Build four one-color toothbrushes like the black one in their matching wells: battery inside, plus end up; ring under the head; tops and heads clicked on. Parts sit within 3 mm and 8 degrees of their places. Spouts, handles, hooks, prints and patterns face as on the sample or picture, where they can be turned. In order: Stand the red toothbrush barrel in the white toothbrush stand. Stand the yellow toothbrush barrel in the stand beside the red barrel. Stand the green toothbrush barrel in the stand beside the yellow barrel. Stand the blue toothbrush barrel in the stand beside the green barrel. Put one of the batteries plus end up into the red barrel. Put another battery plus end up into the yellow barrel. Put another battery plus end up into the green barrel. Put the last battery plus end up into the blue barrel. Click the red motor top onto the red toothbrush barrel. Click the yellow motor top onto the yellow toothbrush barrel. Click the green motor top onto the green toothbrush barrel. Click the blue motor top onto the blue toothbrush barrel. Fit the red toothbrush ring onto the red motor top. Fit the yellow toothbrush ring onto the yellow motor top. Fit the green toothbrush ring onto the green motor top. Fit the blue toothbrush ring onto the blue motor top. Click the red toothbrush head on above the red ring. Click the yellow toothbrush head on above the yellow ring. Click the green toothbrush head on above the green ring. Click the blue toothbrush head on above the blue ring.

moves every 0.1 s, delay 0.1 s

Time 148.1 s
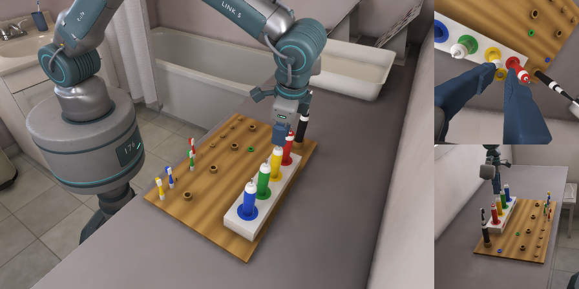C541 R541604380507597523540476589021e456509405

R499504501
R499505501
R499505500
R499505500
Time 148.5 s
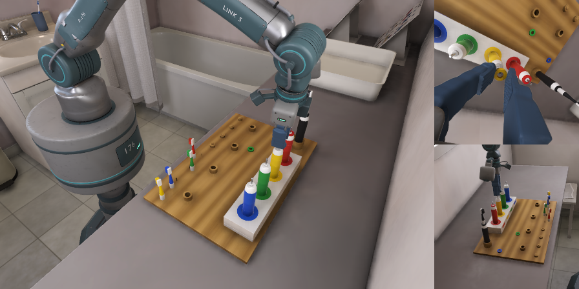C541 R541607380507597523540476589021e457510405

R499505501
R499505501
R499505501
R499504501
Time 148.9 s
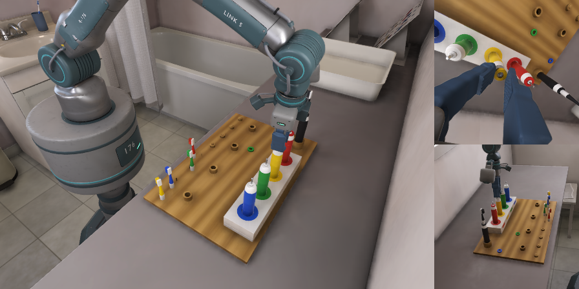C541 R542609380507597523540476589021e457510405

R499504501
R499504501
R499504501
R499502501
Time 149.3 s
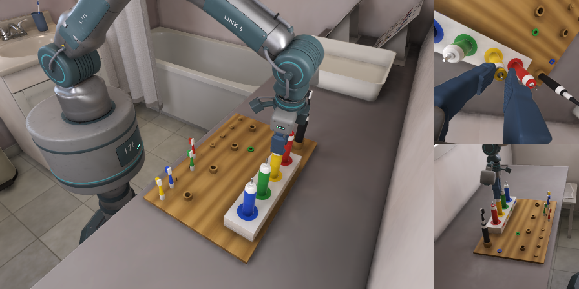C541 R542612380507597523540476589021e458511404

hold
hold
R499498501500500499508
hold
